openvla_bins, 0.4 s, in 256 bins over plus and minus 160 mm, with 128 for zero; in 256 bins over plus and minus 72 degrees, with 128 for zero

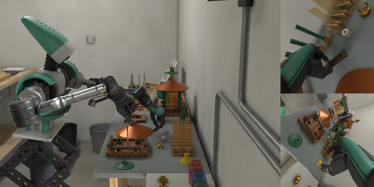R -40 120 1467, 47 85 24, -9 -22 97, 19, tips 15 23 125, 15 71 125, 6 44 74, -10 40 66, -21 39 59. L 108 184 2001, 14 88 46, -90 -8 43, 3, tips 15 -34 125, 16 -60 126, 6 -44 67, -10 -41 59, -21 -40 54. Base. Camera 700, -1 -97 -23

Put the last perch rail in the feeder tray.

128 128 128 128 128 128 52 128 128 128 128 128 128 128 128 128 128 128 128 128 128 128 95 123 101 128 156 135 0 128 126 127 128 131 127 128 127 126 128 127 126 128 128 127 128 128 128
